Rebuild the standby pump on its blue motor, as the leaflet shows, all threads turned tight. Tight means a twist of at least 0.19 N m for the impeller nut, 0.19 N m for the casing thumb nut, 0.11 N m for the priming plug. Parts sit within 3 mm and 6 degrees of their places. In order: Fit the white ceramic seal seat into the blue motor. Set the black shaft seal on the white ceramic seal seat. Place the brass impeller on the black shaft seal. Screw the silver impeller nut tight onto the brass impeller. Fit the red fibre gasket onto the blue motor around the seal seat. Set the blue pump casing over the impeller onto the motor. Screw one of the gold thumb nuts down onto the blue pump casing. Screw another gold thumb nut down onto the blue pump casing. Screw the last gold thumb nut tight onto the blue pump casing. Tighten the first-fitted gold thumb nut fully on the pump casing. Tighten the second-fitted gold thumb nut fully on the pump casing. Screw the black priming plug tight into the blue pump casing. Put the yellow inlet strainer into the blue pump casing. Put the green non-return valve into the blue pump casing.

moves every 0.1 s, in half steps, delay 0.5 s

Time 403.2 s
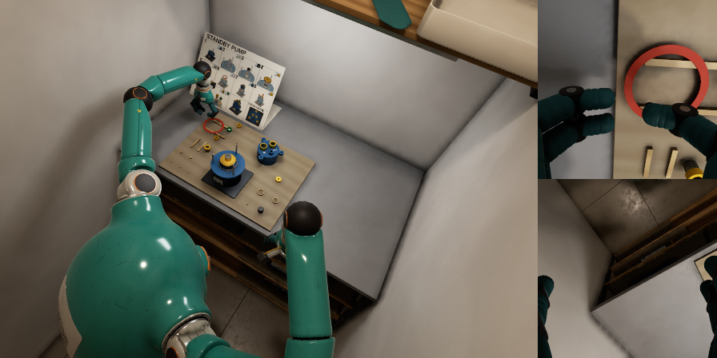C555 R532697323500600501451499587126t500425646i512574647m488574647e531662252 L458772521500600500586500450021t500521629i512483630m488483630e413703463

L499512502
hold
hold
Lt500495500i500505500m500505500
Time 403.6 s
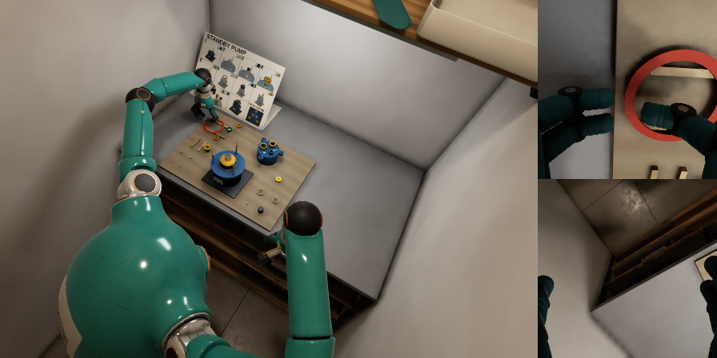C555 R532697323500600501451499587126t500425646i512574647m488574647e532662252 L458782521500600500586500449020t500519629i512482630m488482630e414705463

hold
hold
Lt500497500i500505500m500505500
Lt500497500i500505500m500505500
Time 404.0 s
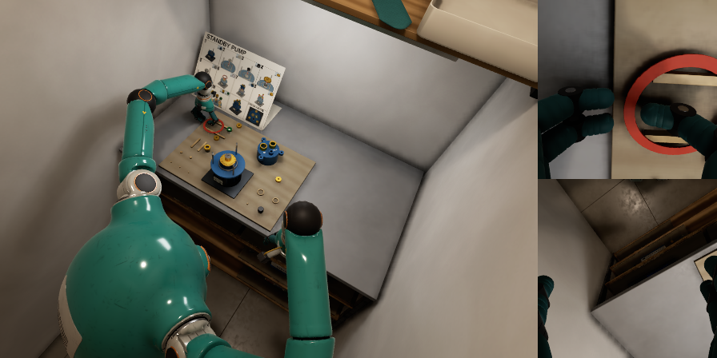C555 R532697323500600501451499587126t500425646i512574647m488574647e532662253 L458784521500600500586500449020t500519629i512482630m488482630e415706463

Lt500497500i500505500m500505500
Lt500496500i500505500m500505500
Lt500496500i500505500m500505500
Lt500501500i500502500m500502500
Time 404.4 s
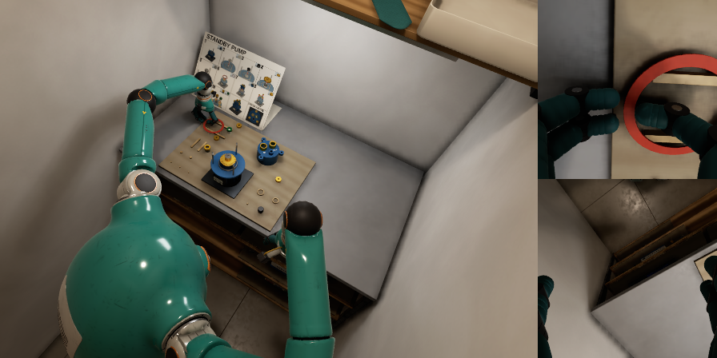C555 R532697323500600501451499587126t500425646i512574647m488574647e532662253 L458784521500600500586500449010t500514629i512487630m488487630e415706463

Lt500499498i500501498m500501498
L500498500t500498497i500502497m500502497
L500492500t500497498i500501498m500502498
L500482500t500497499i500503499m500503499
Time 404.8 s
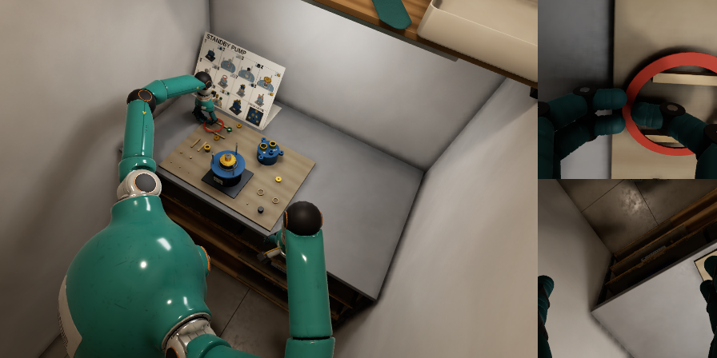C555 R532697323500600501451499587126t500425646i512574647m488574647e532662253 L458784521500600500586500449002t500511630i512492631m488492631e415706463

L500470500
L498466499
L498478499
hold
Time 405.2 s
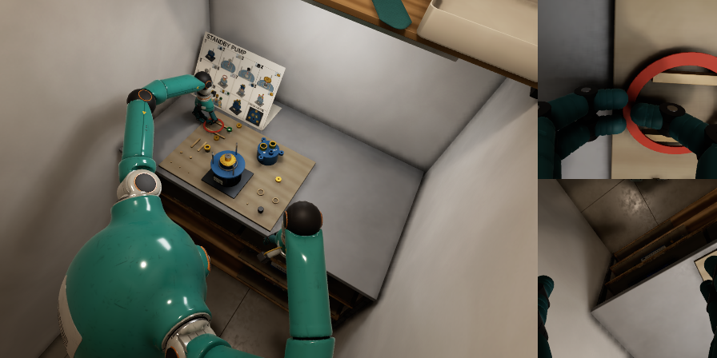C555 R532697323500600501451499587126t500425646i512574647m488574647e532662253 L458783521500600500586500449002t500511629i512492630m488492630e414705463

hold
hold
hold
L501498498497500495500
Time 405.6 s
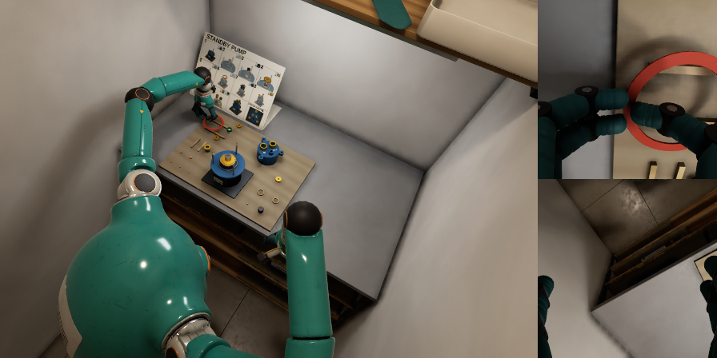C555 R532697323500600501451499587126t500425646i512574647m488574647e532662253 L458777521500600500586500449001t500511629i512493630m488492630e413704463

L501496498495500491500
L498496499495500493500
hold
hold
hold
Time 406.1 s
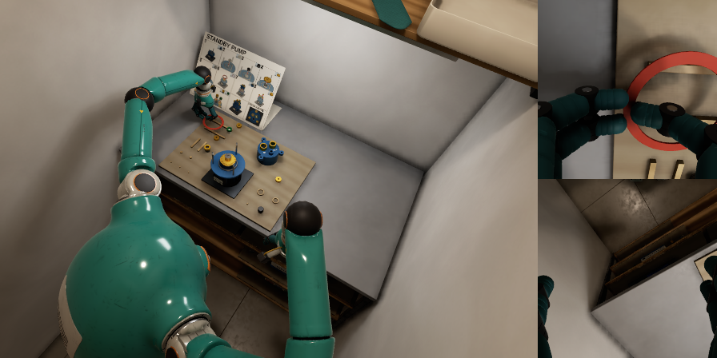C555 R532697323500600501451499587126t500425646i512574647m488574647e532662253 L458777521501600499586499449001t500511629i512493630m488492630e413704463

L500510500
L498518499
L498522499
L500520500501500498500
L500518500
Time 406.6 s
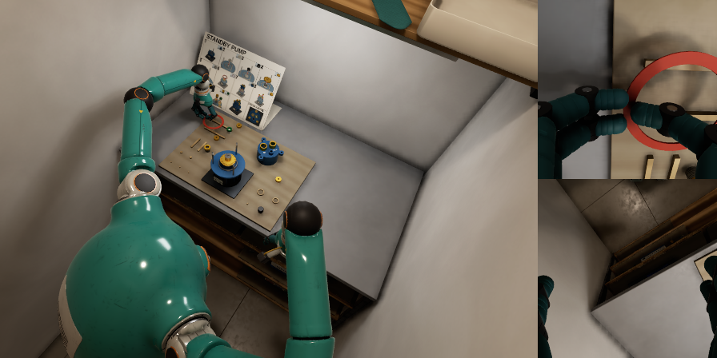C555 R532697323500600501451499587126t500425646i512574647m488574647e532662253 L458776521504600497586495449001t500511629i512493630m488492630e413704463

L500514500
L500508500
hold
hold
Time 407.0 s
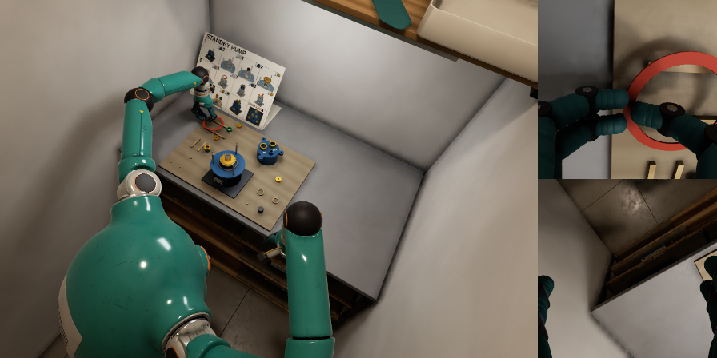C555 R532697323500600501451499587126t500425646i512574647m488574647e532662253 L458780520504600497586495449001t500511629i512493630m488492630e413705463

Lt500498499i500502499m500502499
Lt500499500i500501500m500501500
Lt500501500i500499500m500499500
Lt500502500i500498500m500497500
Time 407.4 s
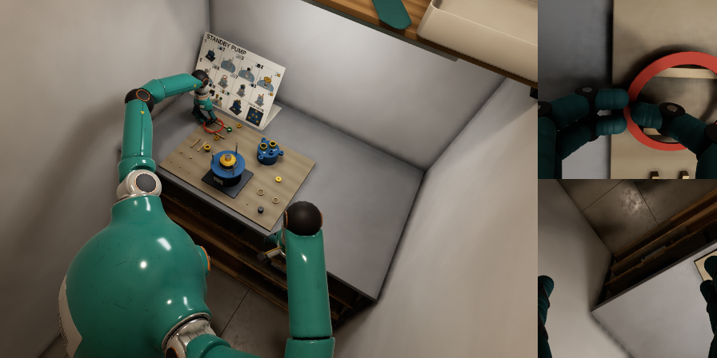C555 R532697323500600501451499587126t500425646i512574647m488574647e532662253 L458783520504600497586495449001t500511629i512493630m488492630e413705463

Lt500504500i500496500m500496500
Lt500506500i500493500m500493500
Lt500507500i500490500m500491500
hold
Lm500495500
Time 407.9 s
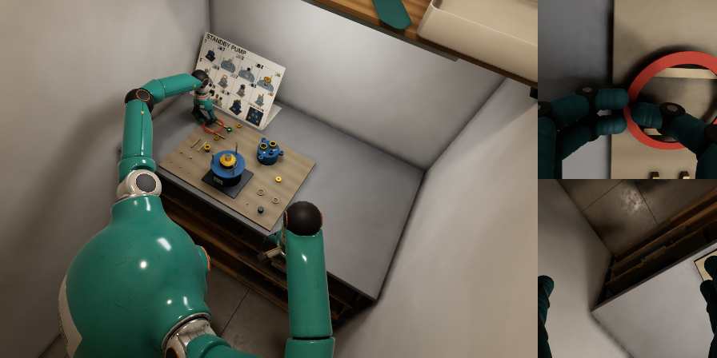C555 R532697323500600501451499587126t500425646i512574647m488574647e532662253 L458783520504600497586495449002t500512630i512493631m488492631e413705463

hold
hold
hold
hold
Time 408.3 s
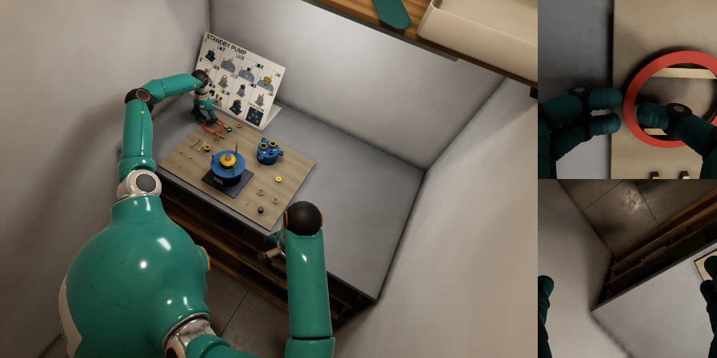C555 R532697323500600501451499587126t500425646i512574647m488574647e532662253 L458783520504600497586495449016t500518630i512485630m488485630e413705463

L500490500
L500480500
L500472500
L500472500
L500482500
hold
